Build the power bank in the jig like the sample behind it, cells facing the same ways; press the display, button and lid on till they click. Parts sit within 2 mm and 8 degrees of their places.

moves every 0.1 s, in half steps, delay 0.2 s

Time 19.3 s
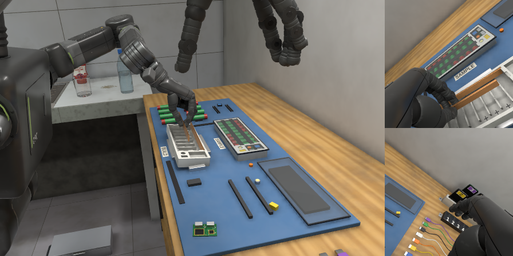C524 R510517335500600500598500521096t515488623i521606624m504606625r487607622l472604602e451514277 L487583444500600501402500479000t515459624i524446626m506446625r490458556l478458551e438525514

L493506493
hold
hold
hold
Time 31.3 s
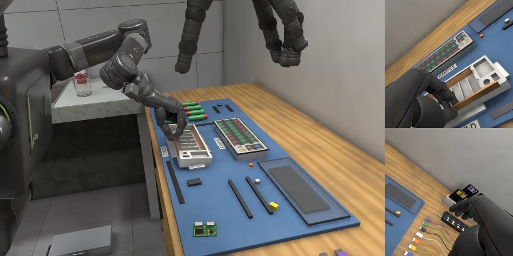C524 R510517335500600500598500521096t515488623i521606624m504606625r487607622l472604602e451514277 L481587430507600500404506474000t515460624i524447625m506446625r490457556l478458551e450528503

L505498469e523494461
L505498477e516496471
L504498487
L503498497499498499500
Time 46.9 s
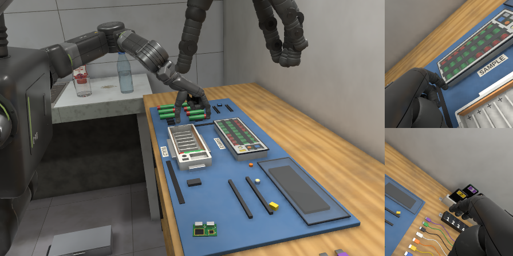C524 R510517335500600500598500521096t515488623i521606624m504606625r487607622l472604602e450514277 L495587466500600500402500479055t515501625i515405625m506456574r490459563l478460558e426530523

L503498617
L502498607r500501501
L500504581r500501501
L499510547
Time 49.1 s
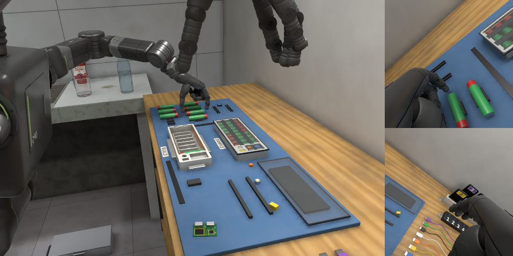C524 R510517336500600500598500521096t515488623i521606624m504606625r487607622l472604602e450514277 L497592498499600500402499479049t515498625i515411625m506456574r490460566l479461559e404537532

Lt500496500i500505500
Lt500494500i500505500
Li500505500
L497498500t500496500i500504500
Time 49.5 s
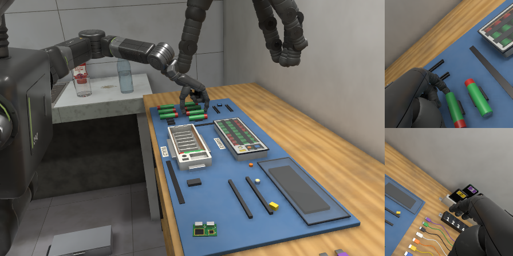C524 R510517336500600500598500521096t515488623i521606624m504606625r487607622l472604602e451514277 L497594498499600500402499479043t515495624i515417625m506456574r490460566l479461559e404536532

Lt500492500i501509500m500500498r500500498l500500498
Lt500488500i501512499m500500497r500500497
Lm500500497l501500497
Lt501487500i501512499m500500497r500500497
Lm500500497r500500497l501500498
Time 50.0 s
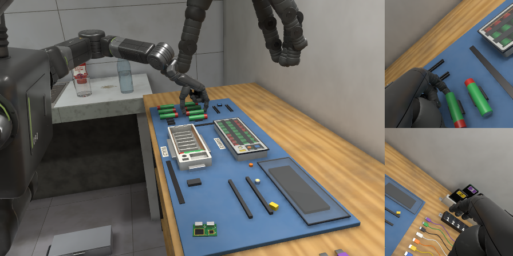C524 R510517336500600500598500521096t515488623i521606624m504606625r487607622l472604602e451514277 L497594498499600500402499479041t515493624i515418625m506456572r490460564l479461558e404536532

L499488499m500500497l500500498
L499472499m500500497r500500497l500500498
L498460479
L495456445m500500497r500499497l500499498
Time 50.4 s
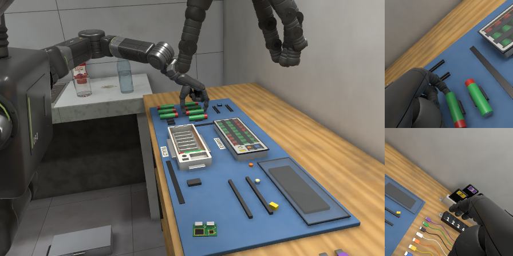C524 R510517336500600500598500521096t515488623i521606624m504606625r487607622l472604602e451514277 L497592498499600500402499479041t515493625i515418625m506456568r490460561l479460555e404536532

L494464411
L492480393m500500497l500499498
L494494386e574480472
L494500383m500499498r499499499l500499499e581476465
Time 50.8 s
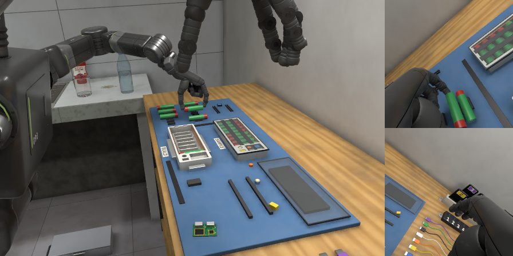C524 R510517336500600500598500521096t515488623i521606624m504606625r487607622l472604602e451514277 L496585486500600500402500479041t515493625i515418625m506456565r491459558l479460553e408534531

L492498381e587476456
L491498383e588480449
L491498383r500499499e592482436
L492498381e593484426
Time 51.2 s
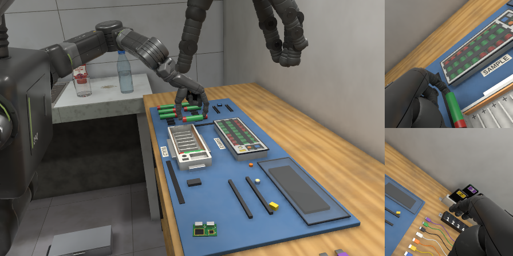C524 R510517335500600500598500521096t515488623i521606624m504606625r487607622l472604602e451514277 L495585462500600500402500479041t515493625i515418625m506455563r490458557l478459551e424529524

L492500384e589488419
L494500388e582490415
L494502408e564494425
L493508438499502499500
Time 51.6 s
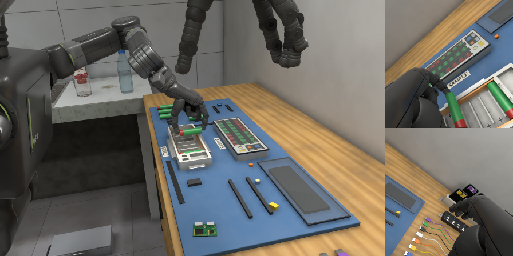C524 R510517335500600500598500521096t515488623i521606624m504606625r487607622l472604602e451514277 L494585438499600500402499479041t515493625i515418625m506455563r490458556l478458551e443526510

L495510470
hold
hold
hold
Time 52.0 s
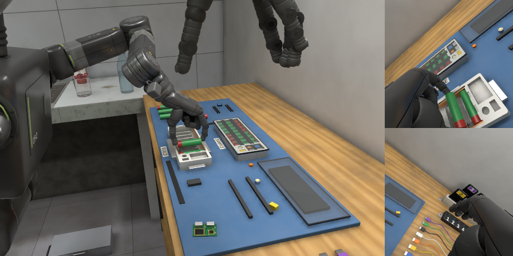C524 R510517335500600500598500521096t515488623i521606624m504606625r487607622l472604602e450514277 L493587426500600500402500479041t515493625i515418625m506455563r490458556l478458551e452526499

hold
L497498500501500499500
hold
L499498501
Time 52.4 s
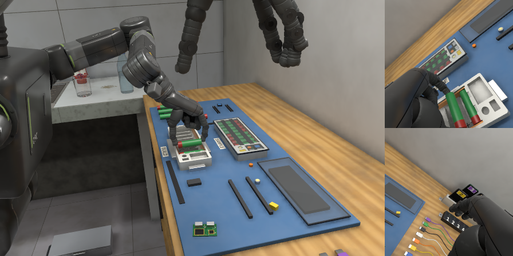C524 R510517335500600500598500521096t515488623i521606624m504606625r487607622l472604602e450514277 L493587426500600500402500479041t515493625i515418625m506455563r490458556l478458551e453526499

L500498503500498500500
L500500503
L499504501
L497508500
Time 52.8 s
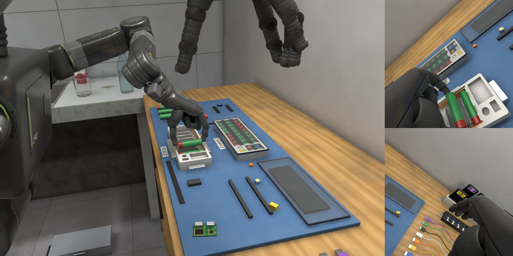C524 R510517335500600500598500521096t515488623i521606624m504606625r487607622l472604602e450514277 L493588426500600500402500479041t515493625i515418625m506455563r490458556l478458551e453526498

L497508500
hold
hold
hold
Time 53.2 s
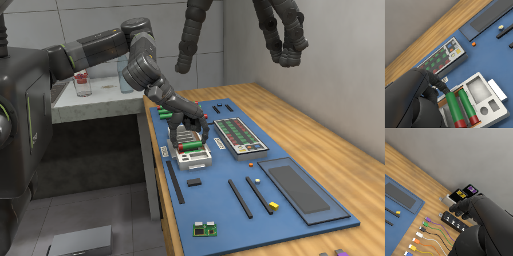C524 R510517335500600500598500521096t515488623i521606624m504606625r487607622l472604602e450514277 L493589426500600500402500478041t515493625i515418625m506455563r490458556l478458551e453527498

hold
hold
L497498503
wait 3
Lt500493500i500507500
L499496501t500499500i500501500
Lt500501500i500499500
L499496504t500502500i500499500
L497492514t500502500i500498500
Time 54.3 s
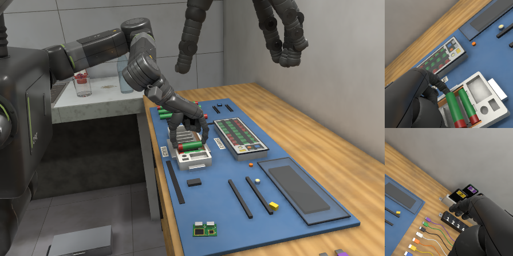C524 R510517335500600500598500521096t515488623i521606624m504606625r487607622l472604602e450514277 L493589426500600500402500478043t515494624i515417625m506455563r490458556l478458551e453527498

L498486531t500503500i500498500
L498486559t500507500i500490500m500501504r500502502l500501502
L499488588i500490500m500502507r500502506l500501503e439496569
L498492606t500503500m500502507l500501503
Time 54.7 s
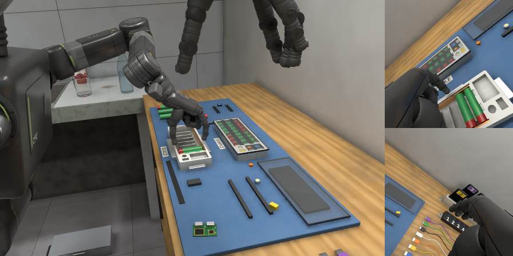C524 R510517335500600500598500521096t515488623i521606624m504606625r487607622l472604602e450514277 L493588430500600500402500479047t515497625i515415626m506455563r490458556l478458551e451527501

L498496612m500500506l501503504
L498498612m500499505r500500502l501502503
L499498610r500500502l501501503e411512561
L499498613r500500502e409508551
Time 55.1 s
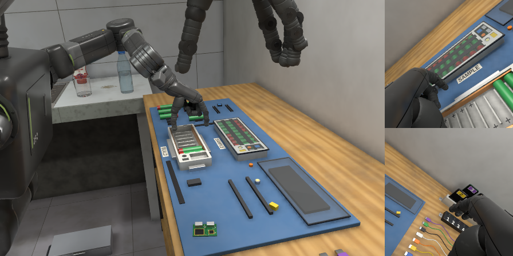C524 R510517335500600500598500521096t515488623i521606624m504606625r487607622l472604602e451514277 L493587452500600500402500478055t515501625i515405626m506457571r490460562l479461556e437528516

L499496613r500500502l500500502e410512544
L499498613r500500502
L498500612r500500502
L499498613l500499501
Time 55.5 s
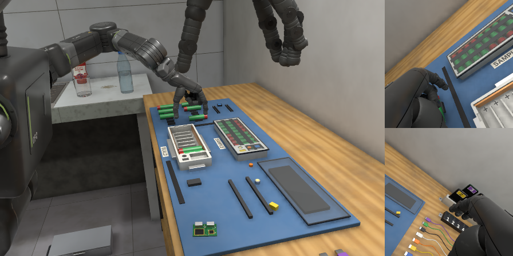C524 R510517335500600500598500521096t515488623i521606624m504606625r487607622l472604602e450514277 L493586474500600500402500478055t515501625i515405626m506456574r490460565l479462558e418530527

L498498612
L499496610
L499498599
L500504572
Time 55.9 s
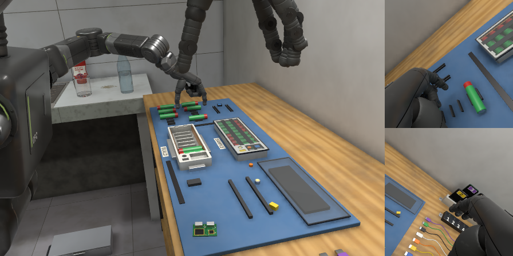C524 R510517336500600500598500521096t515488623i521606624m504606625r487607622l472604602e450514277 L493587497500600500402500478055t515501625i515405626m506456574r490460566l478461560e403535532

L499512541
L499510516
L499502504
hold
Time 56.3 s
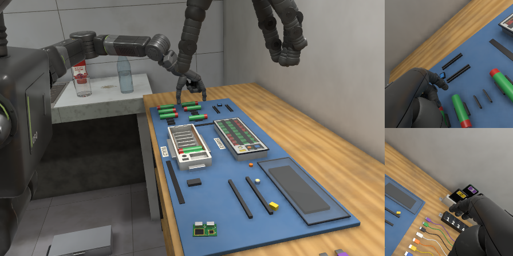C524 R510517336500600500598500521096t515488623i521606624m504606625r487607622l472604602e450514277 L494588510500600500402500479055t515501625i515405626m506456574r490460566l478461560e396537534

hold
hold
hold
L499498496
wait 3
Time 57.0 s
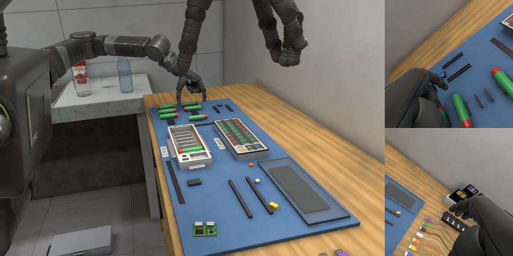C524 R510517336500600500598500521096t515488623i521606624m504606625r487607622l472604602e450514277 L494588510500600500402500478055t515501625i515405626m506456574r490460566l478461560e396537534

L499508499t500498500i500502500
L499518499499502501500t500496500i500505500
L499522499t500496500
L500520500500500500500t500496500i500504500
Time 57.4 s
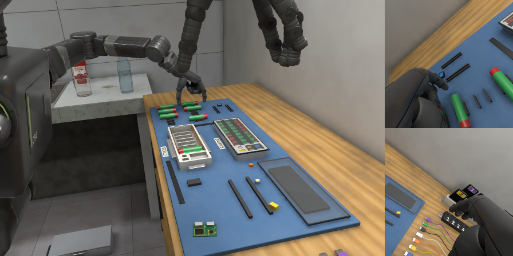C524 R510517336500600500598500521096t515488623i521606624m504606625r487607622l472604602e450514277 L494590510500600500402500479054t515500625i515407626m506456574r490460566l478461560e396538534

L500512500t500496500i500504500
Lt500496500i500505500
Lt500496500i500504500
Lt500496500i500505500
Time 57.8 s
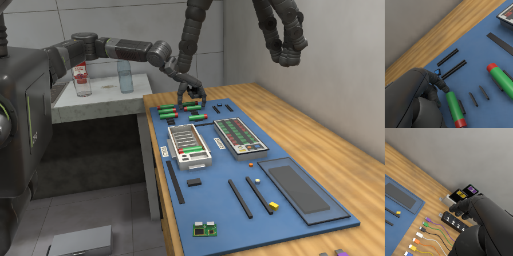C524 R510517336500600500598500521096t515488623i521606624m504606625r487607622l472604602e450514277 L494594510500600500402500479046t515495625i515412626m506456574r490460566l479461560e396538534

Lt500496500i500505500
Lt500499500i500502500
Lt500495500i500505500m500500499r500500499l500500499
Lt500490500i501510500m500500497r500500497l501500497
Lt500488500i501511500
Lt500488499i501512499m500500497r500500497l501499497
Lm500500497r500500497l501500498
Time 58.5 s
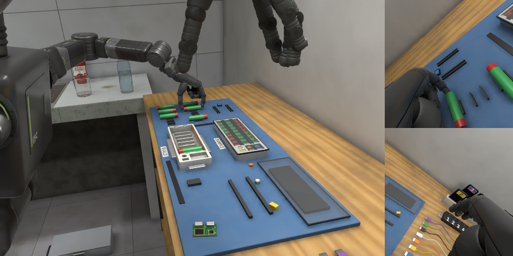C524 R510517336500600500598500521096t515488623i521606624m504606625r487607622l472604602e450514277 L494594510500600500402500479041t515492625i515416626m506456573r490460565l479461559e396539534

L499490499m500500497r500500497l500500498
L497474497m500500497r500500497l500500498e500488500
L497460480
L496454452t501488500m500500497r500499497l500499498
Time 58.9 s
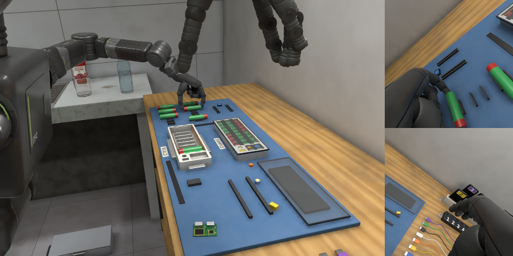C524 R510517336500600500598500521096t515488623i521606624m504606625r487607622l472604602e450514277 L494593510500600500402500479040t515492624i515417626m506456569r490460561l479460555e396538534

L497464422
L495480401m500500497r500499498l500499498
L495494390
L495498387i500511499m500499498r499499499e569480480
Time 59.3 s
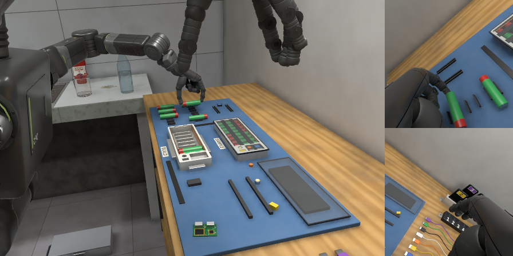C524 R510517336500600500598500521096t515488623i521606624m504606625r487607622l472604602e451514277 L494586502500600500402500479040t515492624i515417625m506456565r490459558l479459553e399535533

L495498387e575474475
L497498388e580476469
L494498388r500499499l500499499e584478462
L494500388
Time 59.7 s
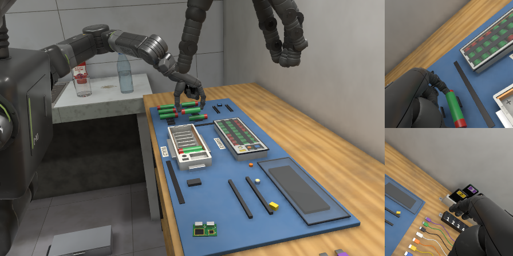C524 R510517336500600500598500521096t515488623i521606624m504606625r487607622l472604602e451515277 L493585479500600500402500479041t515492624i515417625m506455563r490458557l478459552e412532530

L495498390
L495498387
L495498390e589480428
L495498393
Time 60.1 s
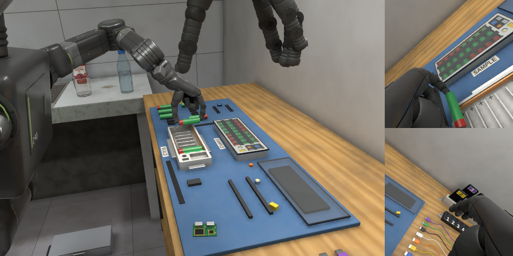C524 R510517335500600500598500521096t515488623i521606624m504606625r487607622l472604602e451514277 L492585456500600500402500479041t515492625i515417625m506455563r490458556l478458551e430528521

L496502412
L496510443
L497512475
hold
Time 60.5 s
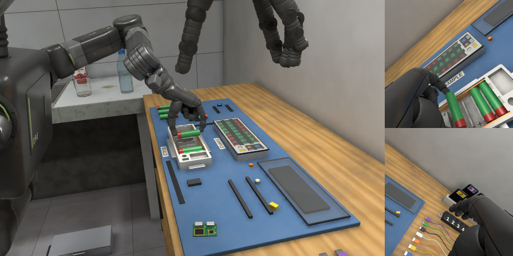C524 R510517335500600500598500521096t515488623i521606624m504606625r487607622l472604602e451514277 L492586435500600500402500479041t515492625i515417625m506455563r490458556l478458551e446525506

hold
hold
hold
hold
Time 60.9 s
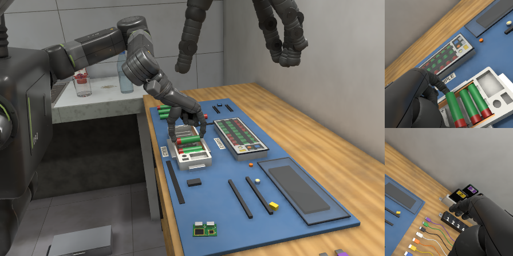C524 R510517335500600500598500521096t515488623i521606624m504606625r487607622l472604602e451514277 L492587432500600500402500479041t515492625i515417625m506455563r490458556l478458551e449526503

hold
L497500503
L499500504
hold
